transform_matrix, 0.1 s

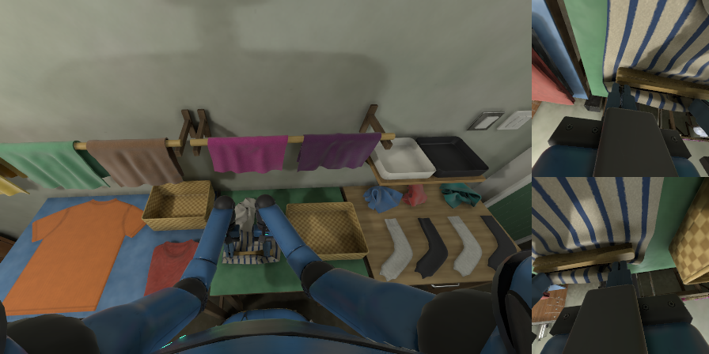R 388 -22 830, -50 0 -87, 0 -100 0, 2. L 392 130 829, -50 0 -87, 0 -100 0, 7. Base. Head -3 52. Camera 106 -4 1684, 62 -3 -78, -5 -100 0
right matrix: 0.865 0.001 -0.501 0.388 0.001 -1.000 0.000 -0.022 -0.501 0.000 -0.865 0.830; gripper: 0.002
left matrix: 0.867 -0.003 -0.498 0.392 -0.002 -1.000 0.004 0.130 -0.498 -0.002 -0.867 0.829; gripper: 0.007
base: 0.000 0.000 0.000
head: -0.053 0.900

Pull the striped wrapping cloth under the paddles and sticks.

right matrix: 0.877 0.001 -0.481 0.389 0.000 -1.000 -0.002 -0.022 -0.481 0.001 -0.877 0.834
left matrix: 0.880 -0.003 -0.474 0.393 -0.002 -1.000 0.002 0.130 -0.474 -0.001 -0.880 0.834; gripper: 0.006
